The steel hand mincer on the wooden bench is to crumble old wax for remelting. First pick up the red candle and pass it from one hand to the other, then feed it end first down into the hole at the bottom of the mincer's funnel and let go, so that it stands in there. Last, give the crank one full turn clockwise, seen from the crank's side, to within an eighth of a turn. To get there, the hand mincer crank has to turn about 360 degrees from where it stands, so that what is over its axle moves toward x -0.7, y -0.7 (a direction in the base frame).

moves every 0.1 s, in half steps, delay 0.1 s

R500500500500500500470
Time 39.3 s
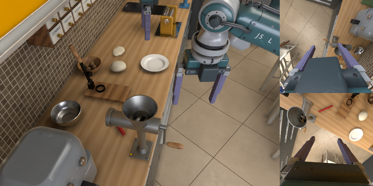C545 R505612437498600497489503599080e523564491 L532606346495600505400495495080e587561328

R492506499500504502500
R482514497501512506500
R471524493500520510500
R461532492500526514500
R455536491502530516500
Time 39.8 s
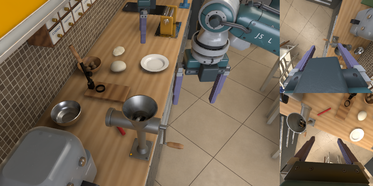C545 R501615437493600498498502600080e522565490 L532606346495600505400495495080e587561328

R451538490502534516500
R449538490501534518500
R449540490501534518500
R449538490501534518500
R449538492501534518500
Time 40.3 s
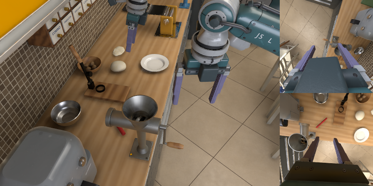C545 R487626434478597504529503596050e520570484 L532606346495600505400495495080e587561328

R449538492501534518500
R453536493501532518500
R457534491500530516500
R461530492500528514500
R466526495500524512500
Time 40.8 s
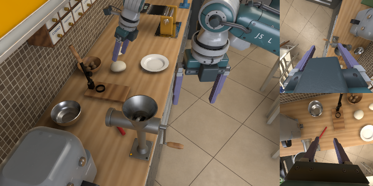C545 R477634432468594512552507585050e518574477 L532606346495600505400495495080e587561328

R470522495500520512500
R480516497501514508500
hold
hold
hold
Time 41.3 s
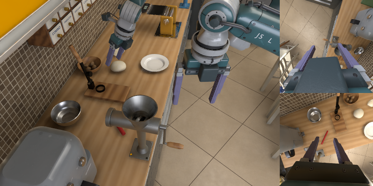C545 R472638431464592517562510578050e517576471 L532606346495600505400495495080e587561328

R500500500
R500506500 L500506500
R500516500e500510500 L500516500e500516500
R500526500e500522502 L500526500e500528500
R500536500e500536502 L500536500e500536500
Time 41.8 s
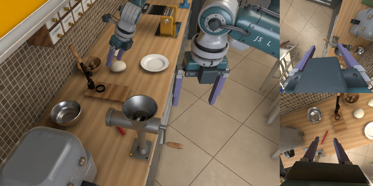C545 R472641432464592517561510578050e517578471 L532609346495600505400495495080e587564328

R500542500e500542502 L500542500e500542500
R500552500e500550500 L500552500e500550500
R500558500e500552500 L500558500e502554498
R500556500e500552500 L500556500e502552498
R500550500e500550500 L500550500e500550500
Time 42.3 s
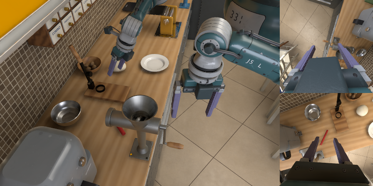C545 R472654432464592517561510578050e517591471 L532622346495600505400495495080e587576328

R500548500e500550500 L500548500e500550500
R500548500e500550500 L500548500e500550500
R500548500e500548500 L500550500e500550500
R500548500e500548500 L500548500e500548500
R500548500e500548500 L500548500e500546500
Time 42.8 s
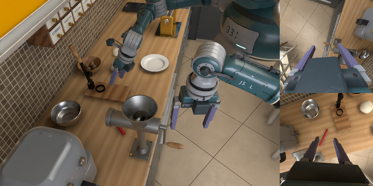C545 R472666432464592517561510578050e517603471 L532635346495600505400495495080e587589328

R500550500e500548500 L500548500e500548500
R500548500e500548500 L500548500e500548500
R500548500e500548500 L500548502e500548500
R500546500e500548500 L500546502e500546500
R500546500e500546500 L500544500e500546500
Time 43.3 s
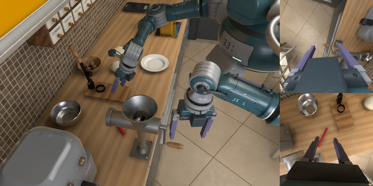C545 R472678432464592517561510578050e517615471 L532647346495600505400495495080e587600328

R500542500e500544500 L500542500e500544500
R500544500e500544500 L500544500e500544500
R500544500e500544500 L500546500e500544500
R500546500e500544500 L500546500e500546500
R500544500e500544500 L500544500e500544500
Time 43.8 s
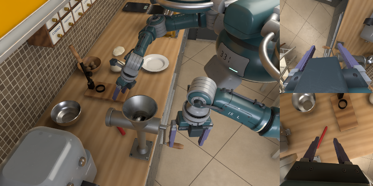C545 R472689432464592517561510578050e517626471 L532658346495600505400495495080e587612328

R500542500e500544500 L500542500e500544500
R500536500e500540502 L500536500e500540500
R500526500e500534502 L500526500e498534502
R500516500e500522502 L500516500e500520502
hold
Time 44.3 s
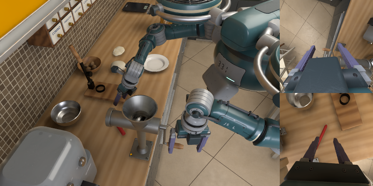C545 R472697432464592517561510578050e517635471 L532665346495600505400495495080e587621328

hold
hold
hold
hold
E500499
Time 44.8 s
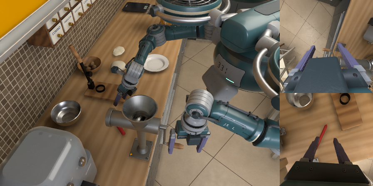C545 R472697432464592517561510578050e517635471 L532666346495600505400495495080e587620328

E501486
E502462
E503438
E503429
E502444
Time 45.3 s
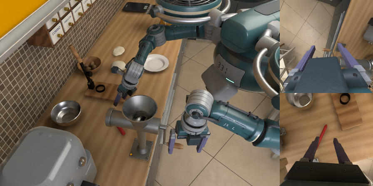C545 R472697432464592517561510578050e517635471 L532666346495600505400495495080e587620328

hold
hold
hold
hold
hold
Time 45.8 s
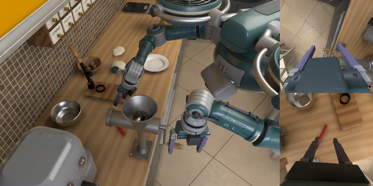C545 R472697432464592517561510578050e517635471 L532666346495600505400495495080e587620328

hold
R493522491
R485544481
R480564474
R476572472
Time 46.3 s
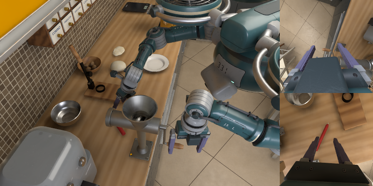C545 R469705429464592517562510578050e517638466 L532666346495600505400495495080e587620328

R478574474
R484570477
R489564484
R492556488
R493546493
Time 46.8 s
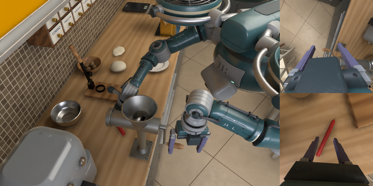C545 R465721424464592517562510578050e521646453 L532666346495600505400495495080e587620328

R497536495
R498520498
hold
hold
hold
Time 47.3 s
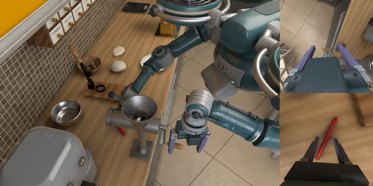C545 R465726423464592517561510578050e522649449 L532666346495600505400495495080e587620328

R500500500500500502460
R500500500500500502460
R500502500500500500460
hold
R500500498
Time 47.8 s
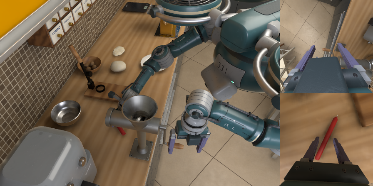C545 R465726423463591517561511578040e523649449 L532666346495600505400495495080e587620328

R500498500500500500460
hold
hold
hold
hold
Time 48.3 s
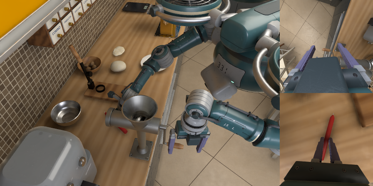C545 R464725423463591516561511578016e522648450 L532666346495600505400495495080e587620328

R502502500
R502482500
R502458500
R504440503
R500426502
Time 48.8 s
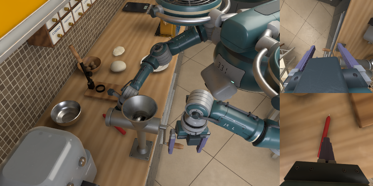C545 R465720423463591516561511578000e521647452 L532666346495600505400495495080e587621328

R500448502
R502480500
hold
hold
hold
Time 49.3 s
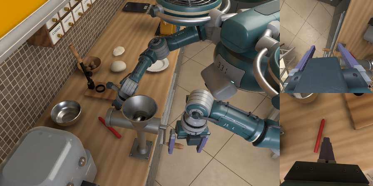C545 R465712423463591517561511578000e519642457 L532666346495600505400495495080e587620328

R500500500
hold
hold
hold
R500502500502492502540
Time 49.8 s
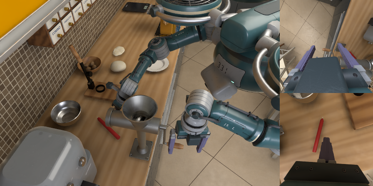C545 R465712423463591517561511578000e519642457 L532666346495600505400495495080e587620328

R502504500503484505540
R502506498507474507540
R502508498507470507540
R502508498509466508540
R502508498509466510540
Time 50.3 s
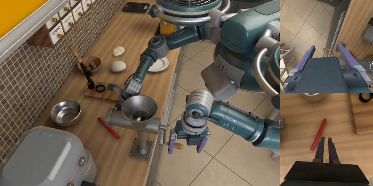C545 R465713423455588512543509590021e519643461 L532666346495600505400495495080e587620328

R503510496509464510540
R501510494509464510540
R492514488509464510540
R483518479507466509532
R474524473507470507500
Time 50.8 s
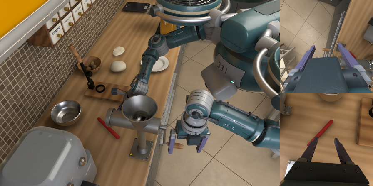C545 R464716421446584504516505599061e519644465 L532666346495600505400495495080e587620328

R470528471507474507500
R470536471505478505500
R476542476503484505500
R483540483501490504500
R488534488502494502500
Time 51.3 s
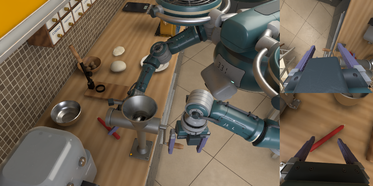C545 R458725414442581497496500600080e522649455 L532666346495600505400495495080e587620328

R493518495
hold
hold
hold
R500500500500500500460
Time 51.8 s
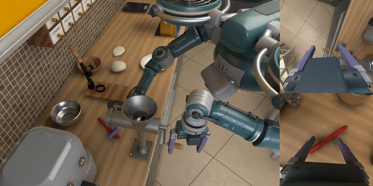C545 R457727413441581497495500600080e523651452 L532666346495600505400495495080e587620328

R500500500500500500460
R500500500500500500460
hold
R500500500500500500460
R500500500500500500460
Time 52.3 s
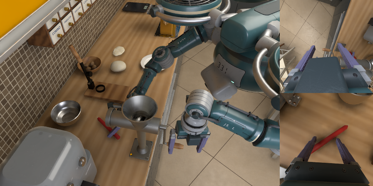C545 R457727413441581497495500600060e523651452 L532666346495600505400495495080e587620328

R500500500500500500460
R500500500500500500460
R500500500500500500490
R500502500500500500490
R500502500500500500490
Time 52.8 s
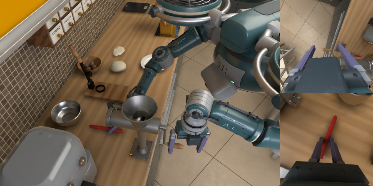C545 R457727413441581497495500600021e523651452 L532666346495600505400495495080e587620328

R500502500500500500491
R500500500500500500490
R500500500500500500477
hold
hold
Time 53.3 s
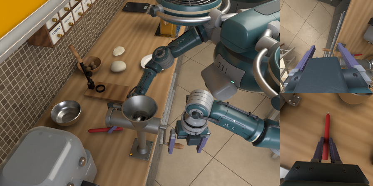C545 R457728413441581497495500600018e523651451 L532666346495600505400495495080e587621328

R502486502
R503462505
R506438513
R513422520
R518418527
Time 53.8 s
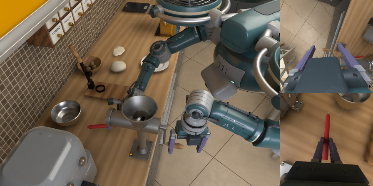C545 R458717416441581497494500600018e520645461 L532666346495600505400495495080e587621328

R521420530
R519430530500500500500
R518440527e496462546
R513458520
R506480511
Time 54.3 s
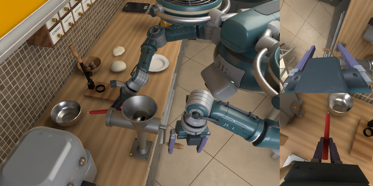C545 R462701422441581497494500600018e518638472 L532666346495600505400495495080e587620328

hold
hold
hold
hold
R500498500
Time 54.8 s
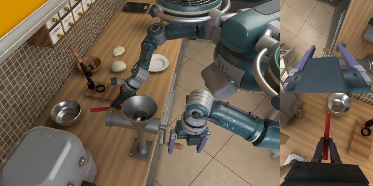C545 R463700423441581497495500600018e518636474 L532666346495600505400495495080e587620328

R500492500 L500492500
R500480500e500480502 L500480500e500480500
R500464500e500464500 L500464500e500466500
R500450500e500452500 L498452500e500452500
R500444500e500448502 L500442500e498448502
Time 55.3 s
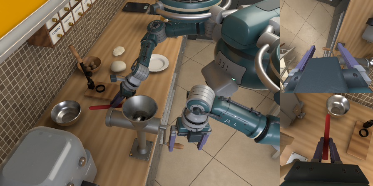C545 R463693423441581497494500600018e518630474 L532659346495600505400495495080e587615328

R500446500e500452502 L500446500e500450502
R500456500e500456502 L500456500e500456500
R500464500e500462500 L500464500e500462500
R500464500e500462500 L500464500e500464500
R500460500e500462500 L500462500e500462500
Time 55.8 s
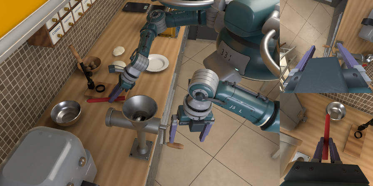C545 R463682423441581497494500600018e518619475 L532648346495600505400495495080e587603328

R500462500e500462500 L500464500e500462500
R500462500e500462500 L500460500e500462500
R500464500e500462500 L500462500e500462500
R500462500e500462500 L500462500e500462500
R498462500e500462500 L500464500e500462500
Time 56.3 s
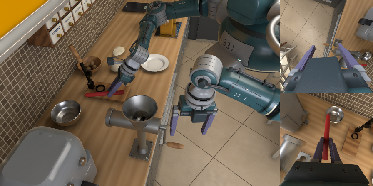C545 R463674423441581497494500600018e518611475 L533639346495600505400495495080e587596328

R500464500e500464500 L500464500e500464500
R500472500e502468498 L500472500e500468500
R500484500e502478498 Le500478498
hold
hold
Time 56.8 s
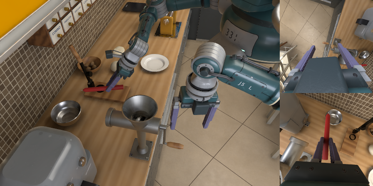C545 R463667423441581497495500600018e518603474 L532633346495600505400495495080e587588328

L500498500
hold
hold
R499474504500498500500 L493496505502502502470
R499446506500496502500 L488494508501504506500
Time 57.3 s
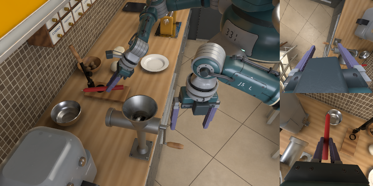C545 R463667423441581497494500600018e518603474 L532633346495600505400495495080e587588328

R496416510500496502500 L484492511501506508500
R496406510500496502500 L482492513501506508500
R496392512500496502500 L479490517502508511500
R496390513500494502500 L477490516502508512500
R496388512499492504500 L475490518504510513500
